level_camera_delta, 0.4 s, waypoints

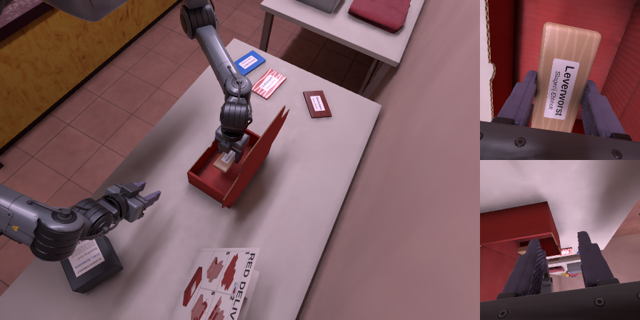R -188 773 316, 36 71 61, -86 -1 51, 42. L 41 835 484, 0 100 1, 84 0 -54, 52. Base. Camera 1732, 8 87 48, 100 -9 0

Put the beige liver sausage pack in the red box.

R501500500500500500501 L499567498500500500497 B500500500
